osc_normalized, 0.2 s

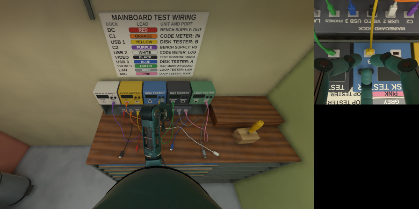R 571 -26 179, 81 3 -58, 26 87 41, 17, tips 0 -18 152, 14 8 151, -14 8 150. Base. Head 0 50. Camera 108 1 748, 64 0 -77, 0 -100 0

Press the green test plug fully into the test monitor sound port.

[-0.036, -0.224, 0.027, -0.014, -0.090, -0.028, 0.71, 0.000, -0.049, 0.022, 0.064, 0.040, 0.035, -0.059, 0.034, 0.037, 0.000, 0.000, 0.000, 0.000, 0.000]
